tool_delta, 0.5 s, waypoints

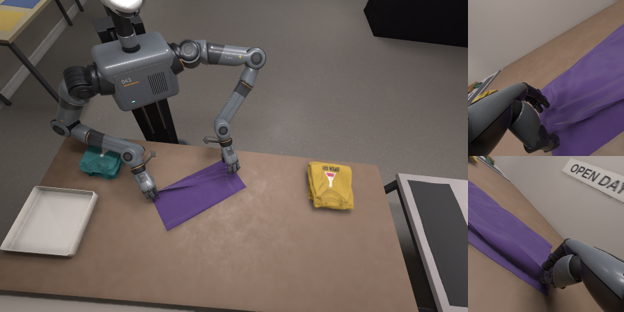R -311 1057 370, 12 97 -23, 48 -26 -84, 0, tips 17 43 124, 24 53 126, 6 50 126, -13 48 121. L 41 1034 524, -1 100 -1, -50 0 87, 54, tips 17 -11 123, 27 -82 125, 6 -82 125, -16 -82 121. Base. Camera 1085, 6 87 49, 100 -7 0

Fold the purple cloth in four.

R500500500t504531485i498481491m500489494r499500500 L506481499486500505513t500508500i501493500m500493500r500493500 B500500500
